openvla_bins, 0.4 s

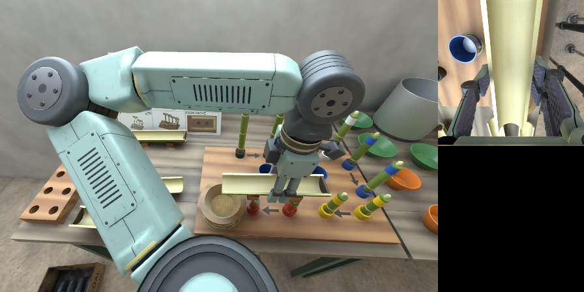R 132 88 409, -1 66 75, -4 75 -66, 52. Base. Head -8 48. Camera 519, 0 -67 -74

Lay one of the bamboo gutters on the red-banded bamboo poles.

135 133 130 128 128 128 91 128 128 128 128 128
